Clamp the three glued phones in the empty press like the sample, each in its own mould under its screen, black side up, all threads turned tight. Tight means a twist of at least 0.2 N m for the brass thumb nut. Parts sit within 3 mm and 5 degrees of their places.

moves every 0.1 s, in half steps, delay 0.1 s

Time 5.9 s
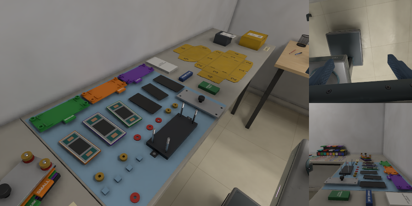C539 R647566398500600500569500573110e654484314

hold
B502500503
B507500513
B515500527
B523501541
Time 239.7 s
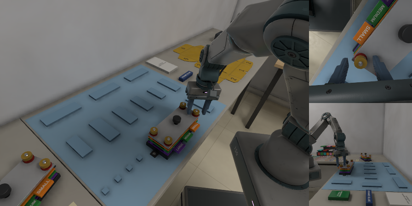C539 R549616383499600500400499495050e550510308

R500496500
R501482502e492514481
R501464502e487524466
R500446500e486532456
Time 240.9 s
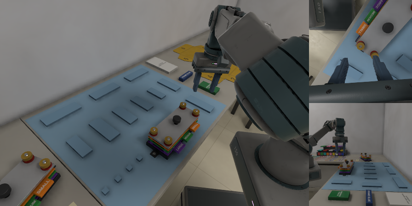C539 R549588383500600500400500495050e541527295

hold
hold
hold
hold
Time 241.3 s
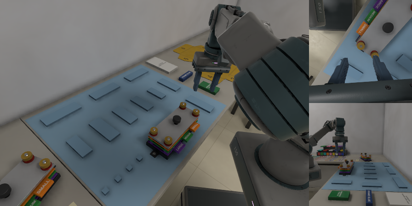C539 R550588383500600499400500495050e541527295

hold
hold
hold
hold
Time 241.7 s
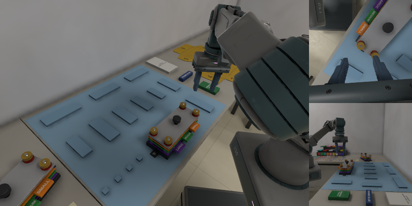C539 R550588383500600499400500495050e541527295

done
